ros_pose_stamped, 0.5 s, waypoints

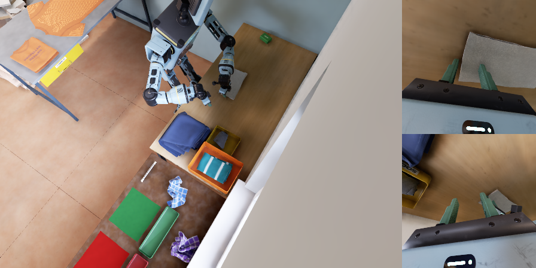R 473 -298 174, 18 28 -94, -84 55 0, 50. L 508 -84 31, 9 13 -99, -8 99 12, 47. Base. Camera 958 -1069 1725, -23 31 -92, 84 54 -3
right_pose: {position: {x: 0.4735, y: -0.2978, z: 0.1740}, orientation: {x: -0.468, y: 0.867, z: 0.083, w: 0.151}}
right_gripper: {position: 0.0502}
left_pose: {position: {x: 0.5082, y: -0.0836, z: 0.0312}, orientation: {x: -0.037, y: 0.996, z: 0.064, w: 0.049}}
left_gripper: {position: 0.0467}
base: {forward: 0.0000, left: 0.0000, turn_left: 0.000}

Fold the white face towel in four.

right_pose: {position: {x: 0.4735, y: -0.2978, z: 0.1739}, orientation: {x: -0.468, y: 0.867, z: 0.083, w: 0.151}}
left_pose: {position: {x: 0.5086, y: -0.0820, z: 0.0183}, orientation: {x: -0.041, y: 0.996, z: 0.067, w: 0.047}}
base: {forward: -0.0001, left: -0.0002, turn_left: 0.000}
